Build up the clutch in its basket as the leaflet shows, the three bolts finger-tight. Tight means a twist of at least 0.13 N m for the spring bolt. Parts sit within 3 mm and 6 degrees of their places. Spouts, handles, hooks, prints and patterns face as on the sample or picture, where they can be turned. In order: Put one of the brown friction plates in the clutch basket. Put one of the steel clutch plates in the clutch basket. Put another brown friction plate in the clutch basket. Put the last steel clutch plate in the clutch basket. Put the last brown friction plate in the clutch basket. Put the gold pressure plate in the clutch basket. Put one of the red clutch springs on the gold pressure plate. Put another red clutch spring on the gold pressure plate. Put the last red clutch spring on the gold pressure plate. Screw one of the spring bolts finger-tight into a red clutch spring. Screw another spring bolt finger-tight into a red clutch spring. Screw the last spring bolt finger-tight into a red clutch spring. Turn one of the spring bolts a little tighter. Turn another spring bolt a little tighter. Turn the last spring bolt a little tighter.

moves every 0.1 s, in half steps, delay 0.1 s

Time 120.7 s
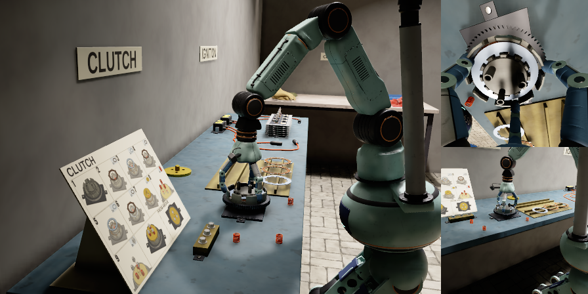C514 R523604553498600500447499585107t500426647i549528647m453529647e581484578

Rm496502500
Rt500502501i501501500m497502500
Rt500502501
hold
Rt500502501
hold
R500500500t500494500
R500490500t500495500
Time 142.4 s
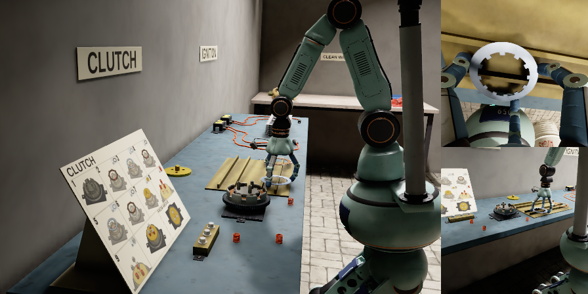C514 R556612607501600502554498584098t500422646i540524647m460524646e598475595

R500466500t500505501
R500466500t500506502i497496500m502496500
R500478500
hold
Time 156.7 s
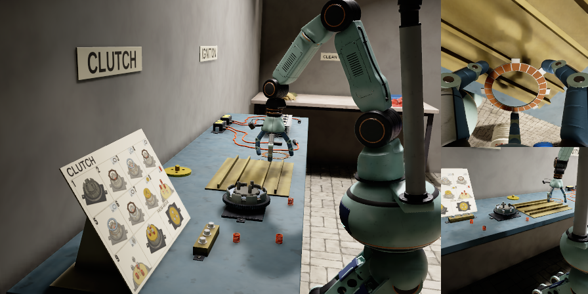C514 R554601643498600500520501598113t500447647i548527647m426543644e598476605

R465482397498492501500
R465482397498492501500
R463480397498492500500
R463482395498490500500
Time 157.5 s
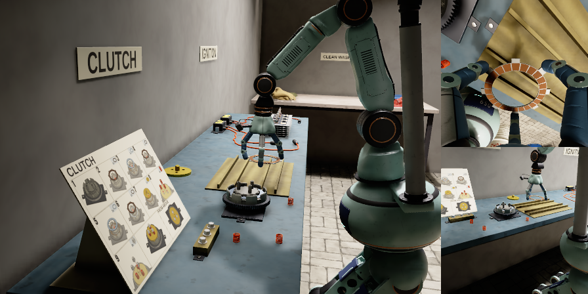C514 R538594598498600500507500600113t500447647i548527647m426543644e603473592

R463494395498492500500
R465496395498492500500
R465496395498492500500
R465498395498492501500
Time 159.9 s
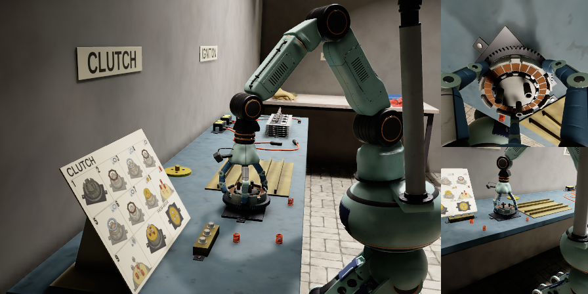C514 R521605547499600499495501600113t500447647i548527647m426543644e580485575

Rt500498500i504502500m501499501
Rt500497500m501498501
Rt500497500m500498501
R500502500t500497500i503502500
Rt500499500m501498501
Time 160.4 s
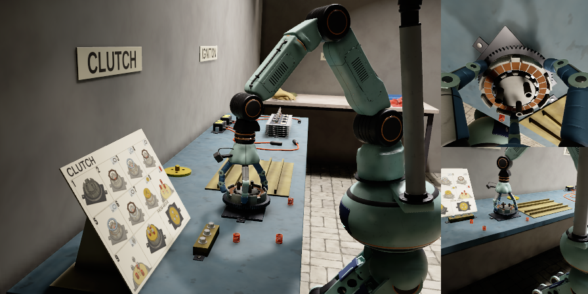C514 R521605547499600499495501600117t500444647i551529647m426542645e580485575

Rt500501500m501499501
Rm502500501
Rm502501501
Rt500501500m503501501
Rm504501501
Rm503500501
hold
R500498500m501498501
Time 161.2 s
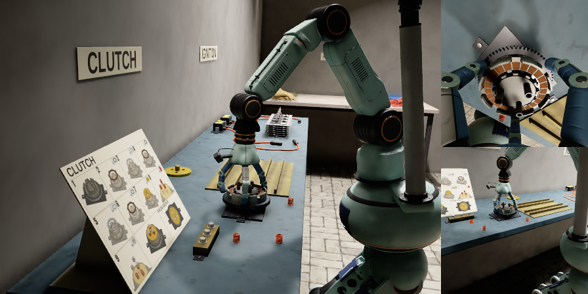C514 R521605547499600499495501600117t500445647i553530647m428543646e580485575

R500488500m500497501
R500474500m500496501
R500460500t500501500m499496500
R498452500t500499500m499499500
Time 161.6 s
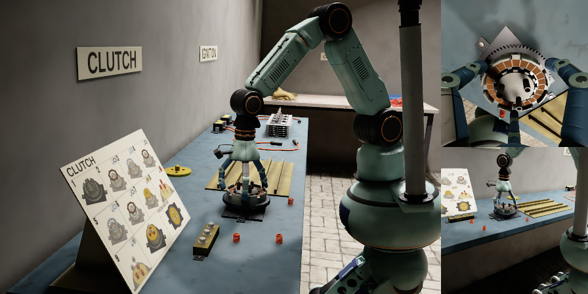C514 R521601547499600499495501600116t500445647i553530647m427541646e581484576

R498452500t500496500m500502499
R500460500t500495500i500501500
R500476500t500495500
hold
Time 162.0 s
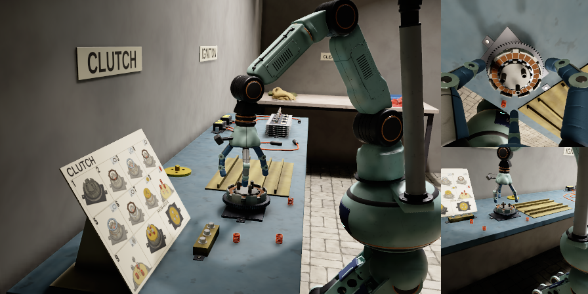C514 R521592547498600498495501600119t500441647i553530647m427541646e586481578

Rt500498500
hold
R499500504502498500500t500501499i496498499m507496501
R489500520502494500500t500506499i491495499m513493501
R474500541500488500500i490494500m512493501
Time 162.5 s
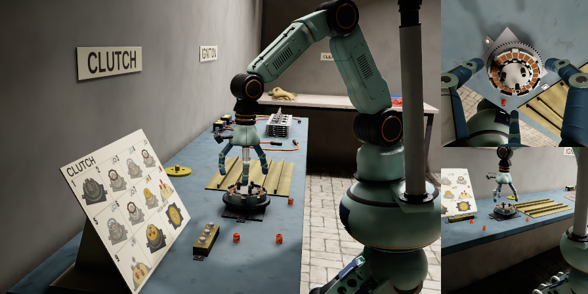C514 R521591548498600499494501600116t500440647i551529647m431540646e586481578

R460502563500482500500i489494500m510494500
R453502577500478500500t500502501i489494501m510494500
R446500588500476500500t500502501i490494500m510494500
R445500592500474498500t500504500i490494500m510494500
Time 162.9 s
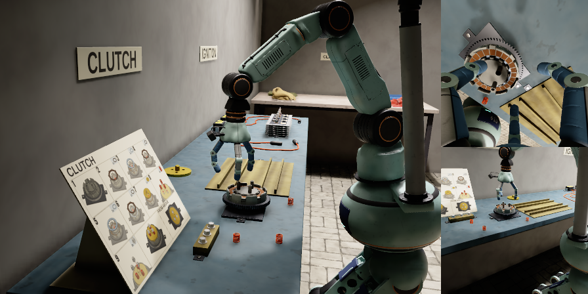C514 R513591560499600499482501598095t500445646i540523647m443533647e583482581

R446500590502474500500t500506500i489494500m510494500
R445502592502472500500t500508500i489494500m510494500
R445500592502472500500t500510500i489494500m510494500
R446500590502474500500t500512500i495497500m510494500
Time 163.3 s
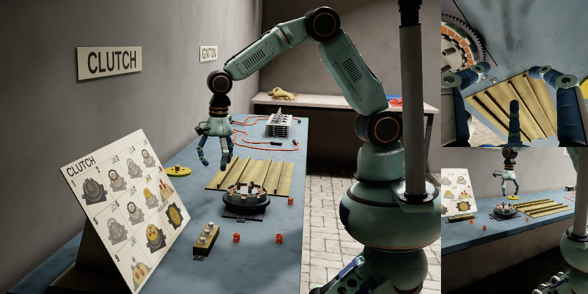C514 R501591580500600499463501593073t500451647i528516647m455526647e576487587

R444502589502474500500t500512500i495497500m511494500
R444502589502474500500t500512500m511494500
R446502590500474500500t500513500m511494500
R446502590500472500500t500512500m511494500
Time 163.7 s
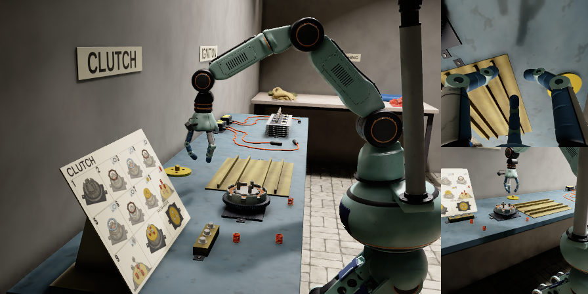C514 R487591602500600499443501582046t500467647i521512647m469518647e565497596

R446502590501472502500t500506500m510495500
R446502588501474502500t500504500m505497500
R449512586502474500500t500502499i499499499m502499499
R450528583502474500500t500502500i500499500m502499500
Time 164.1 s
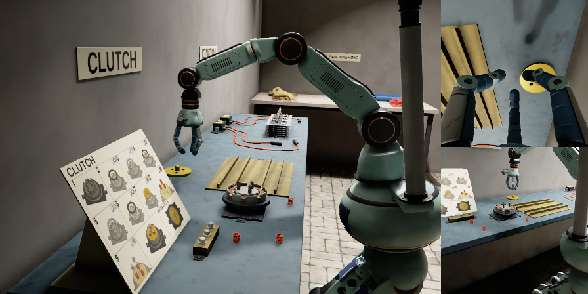C514 R477591619500600499429500570032t500475647i520512647m478513647e558505603

R460542566502478500500
R472550547501482502500
R482544531501486502500
R488532518502490500500i500501500
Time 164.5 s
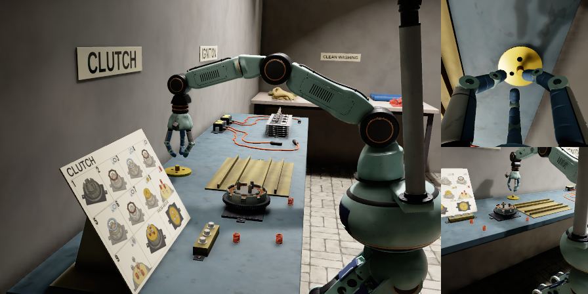C514 R468601635500600500417500556030t500477647i520511647m480512647e549524612

R494518509
hold
R500498500500500502500
hold
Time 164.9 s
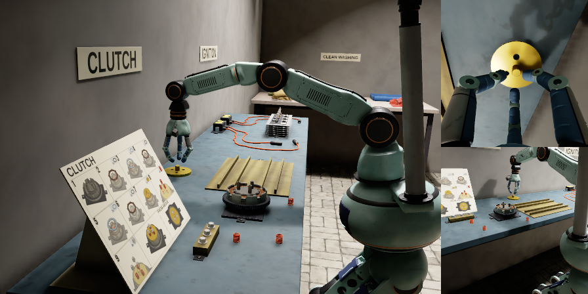C514 R467604637500600501415500553030t500477647i520512647m480512647e548526612

hold
R497520497
R493536494
R495538495500500498500
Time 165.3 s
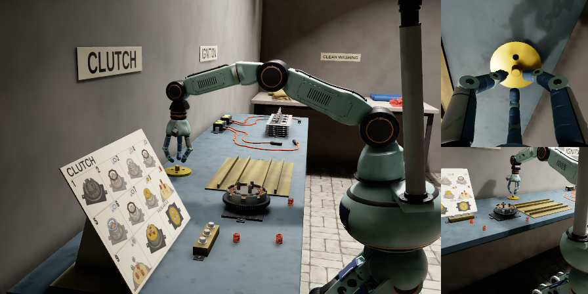C514 R466605636499600500415499553030t500477647i520512647m480512647e548527612

R499530498
R500516500
hold
R500500500
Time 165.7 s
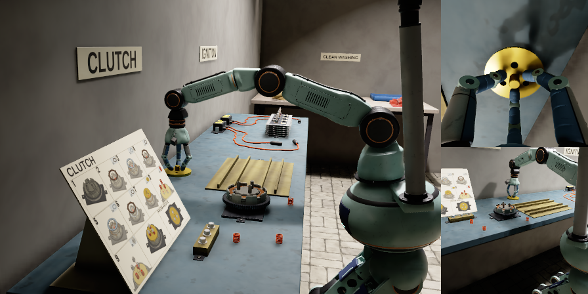C514 R466612636500600500415500553030t500477647i520512647m480512647e546530612

hold
Rt500506500i495497500m505497500
hold
Rt500506500m505497500
Rt500506500i495497500m505497500
Rt500506500i495497500m505497500
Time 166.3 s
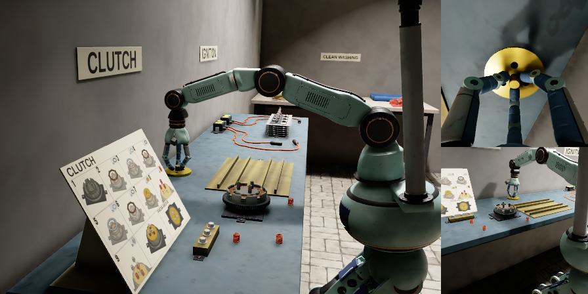C514 R466612636500600500415500553020t500483647i516509647m484509647e546530612

Rt500506500i495497500m505497500
Rt500505498i494496497m507496497
Rt500515491i482489487m519489487
Rt500523484i471483477m529483476
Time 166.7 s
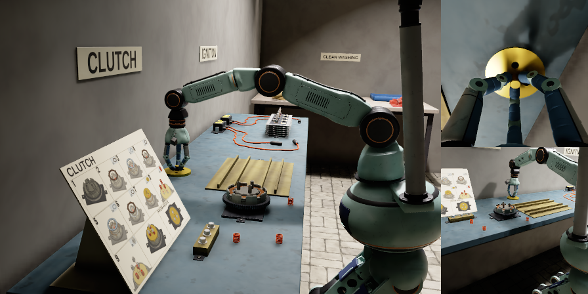C514 R466612636500600500415500553014t500487648i513508648m487508648e546530612

Rt500526483i468482474m532481473
Rt500524484i469483475m531482474
hold
R500496500
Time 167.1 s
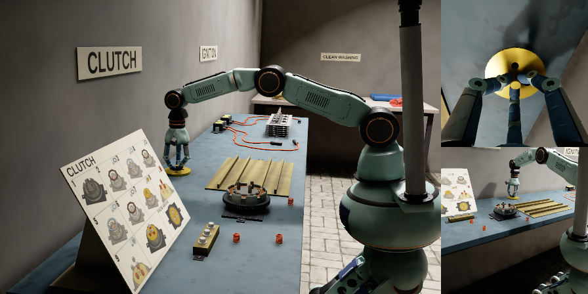C514 R466612636500600500415500553010t500489646i512507646m488507646e546530612

R500482500
R500468500
R500464500
R500470500
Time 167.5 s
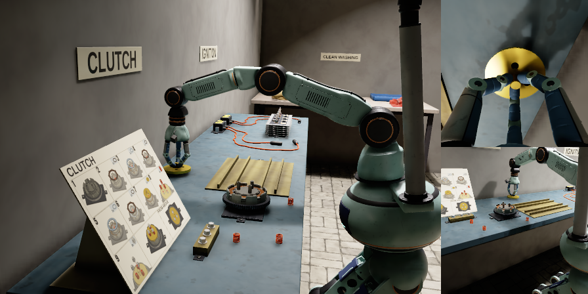C514 R466608636500600500415500553010t500489646i512507646m488507646e547529612

R500482500
hold
hold
hold
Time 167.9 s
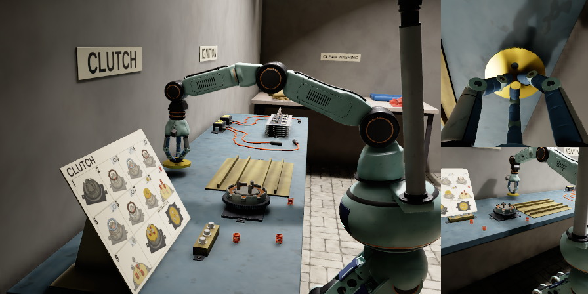C514 R466604636500600500415500553010t500489646i512507646m488507646e547527612

R512494482500498500500
R526488461500496500500t500523485i468484475
R541478440500492500500
R550476428500492500500
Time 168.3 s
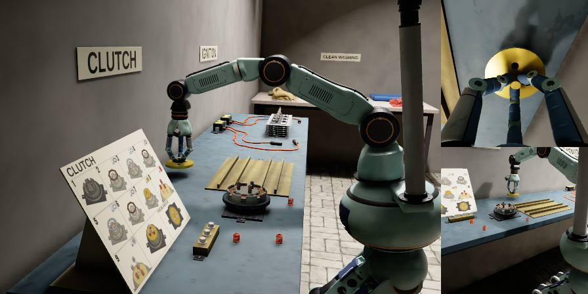C514 R469603630500600501414500551010t500489646i512507646m488507646e549521610

R556474419500490500500
R557474417500490500500
R557472415498490500500
R559472417498490500500
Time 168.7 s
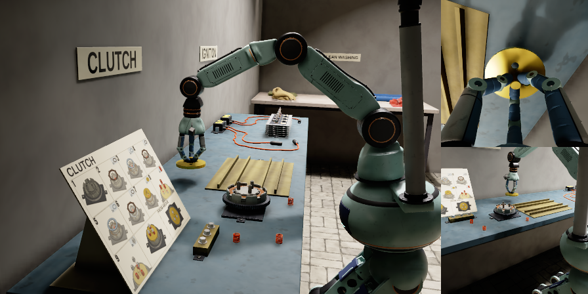C514 R482598612499600501411499545010t500489646i512507646m488507646e559504601

R559472415500490500500
R558472413500490500500
R557474415498490500500
R559478415499490498500
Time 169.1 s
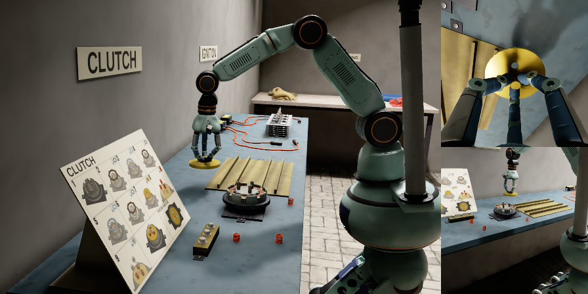C514 R496591592498600501407498537010t500489646i512507646m488507646e573489591

R559482415500490498500
R558484413500492500500
R560488411498492500500
R560492413498490500500
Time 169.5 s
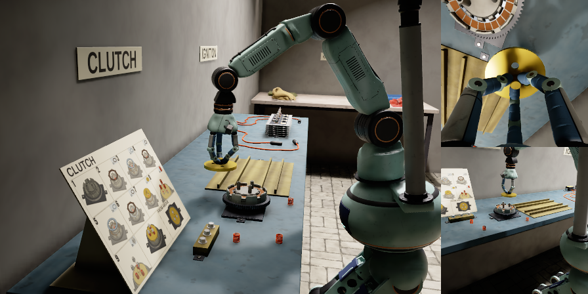C514 R508588575498600501405498531010t500489646i512507646m488507646e581483586

R557492417500490500500
R556494419500490500500
R550500428
R541506440
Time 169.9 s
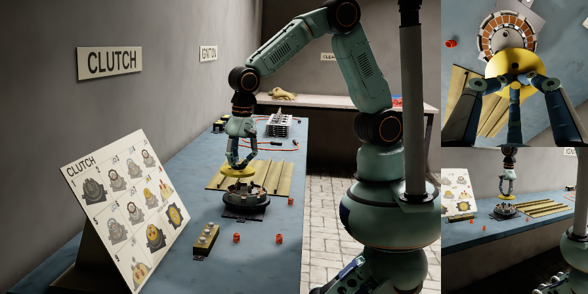C514 R520587557498600501403497524010t500489646i512507646m488507646e589479582

R526516461t500523486i468485475m532482474
R512524482
R503518495
R500506498
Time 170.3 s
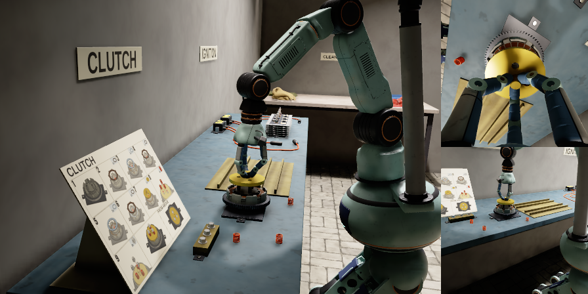C514 R525591550498600501403498524010t500489646i512507646m488507646e589479579

hold
hold
R500506500500498500500
R501512502
R501516502500498498500
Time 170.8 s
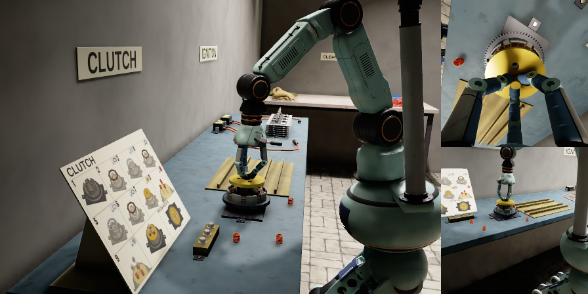C514 R525592550498600501403498524010t500489646i512507646m488507646e589479579

R500514500
hold
R500502500
hold
